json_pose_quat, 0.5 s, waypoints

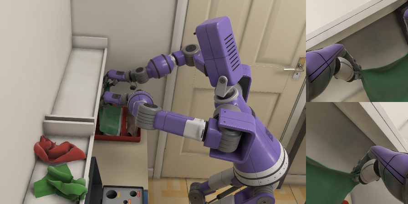R 703 -314 187, 53 -9 -84, 84 -1 54, 0, tips 14 40 125, 24 49 125, 5 49 127, -10 43 56. L 663 -121 198, 54 -9 -83, -84 -7 -54, 0, tips 14 -41 125, 25 -48 125, 6 -49 126, -10 -43 56. Base. Camera 242 1267 1305, 10 -80 -59, -98 -19 9
{"right": {"position": [0.703, -0.314, 0.187], "rotation": [0.226, 0.689, 0.668, 0.168], "gripper": 0.000, "thumb": [0.014, 0.040, 0.125], "index": [0.024, 0.049, 0.125], "middle": [0.005, 0.049, 0.127], "ring": [-0.010, 0.043, 0.056]}, "left": {"position": [0.663, -0.121, 0.198], "rotation": [0.161, -0.693, 0.661, -0.238], "gripper": 0.000, "thumb": [0.014, -0.041, 0.125], "index": [0.025, -0.048, 0.125], "middle": [0.006, -0.049, 0.126], "ring": [-0.010, -0.043, 0.056]}, "base": [0.000, 0.000, 0.000]}

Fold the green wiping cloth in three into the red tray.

{"right": {"position": [0.692, -0.317, 0.171], "rotation": [0.205, 0.690, 0.679, 0.147], "thumb": [0.017, 0.061, 0.117], "index": [0.020, 0.040, 0.122], "middle": [0.005, 0.038, 0.120]}, "left": {"position": [0.651, -0.123, 0.181], "rotation": [0.140, -0.703, 0.661, -0.220], "thumb": [0.017, -0.061, 0.117], "index": [0.021, -0.040, 0.122], "middle": [0.005, -0.040, 0.121], "ring": [-0.010, -0.042, 0.056]}}
